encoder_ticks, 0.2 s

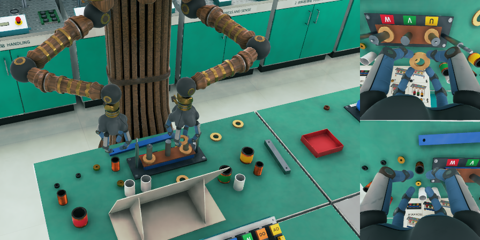R joints 60 78 -94 117 78 -92 7, 596 -274 161, 0 0 -100, 63 77 0, 51, tips 0 -36 178, 34 0 178, 0 34 178, -35 0 178. L joints 27 88 -96 102 -93 84 -143, 652 23 184, 0 0 -100, -79 61 0, 55, tips 0 37 178, 37 1 178, 0 -37 179, -36 0 178. Torso joints 335. Base. Camera 1941 -467 1478, -71 26 -65, 30 95 6
2730,2941,982,3381,2937,1002,2124,51,0,-36,178,34,0,178,0,34,178,-35,0,178,2357,3054,950,3204,985,3003,419,55,0,37,178,37,1,178,0,-37,179,-36,0,178,335,0,0,2048

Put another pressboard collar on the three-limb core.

2733,2914,944,3368,2892,1026,2117,50,0,-36,178,33,0,178,0,32,177,-33,0,178,2321,3040,937,3221,969,2992,464,50,0,36,178,34,0,177,0,-34,177,-34,0,177,336,0,0,2048
